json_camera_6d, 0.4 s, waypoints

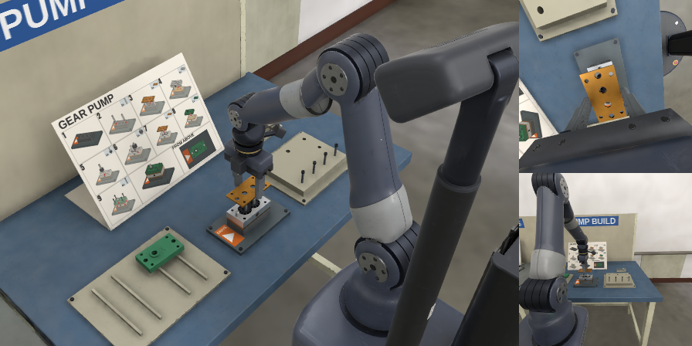R -26 34 1378, -1 74 67, 76 44 -48, 56. Base. Camera 1081, 2 -74 -67
{"arm": {"position": [-0.026, 0.034, 1.378], "rotation": [0.652, -0.505, 0.566, 0.758, 0.443, -0.478], "gripper": 0.056}, "base": [0.000, 0.000, 0.000]}

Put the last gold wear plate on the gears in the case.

{"arm": {"position": [-0.026, 0.046, 1.388], "rotation": [0.658, -0.497, 0.565, 0.752, 0.452, -0.479], "gripper": 0.046}, "base": [0.000, 0.000, 0.000]}
